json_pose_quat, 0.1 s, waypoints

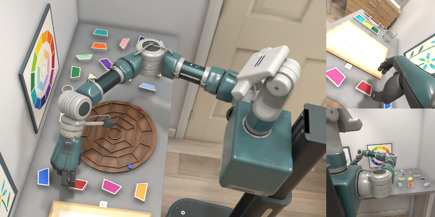R 530 145 115, -1 0 -100, -3 100 0, 54, tips 15 12 124, 24 82 125, 6 81 125, -10 40 66, -21 39 59. Base. Camera 286 638 1181, 2 -60 -80, -98 -19 11
{"arm": {"position": [0.530, 0.145, 0.115], "rotation": [0.005, 0.013, -1.000, -0.001], "gripper": 0.054, "thumb": [0.015, 0.012, 0.124], "index": [0.024, 0.082, 0.125], "middle": [0.006, 0.081, 0.125], "ring": [-0.010, 0.040, 0.066], "little": [-0.021, 0.039, 0.059]}, "base": [0.000, 0.000, 0.000]}

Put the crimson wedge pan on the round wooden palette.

{"arm": {"position": [0.529, 0.145, 0.072], "rotation": [0.004, 0.012, -1.000, -0.003], "little": [-0.022, 0.039, 0.059]}}
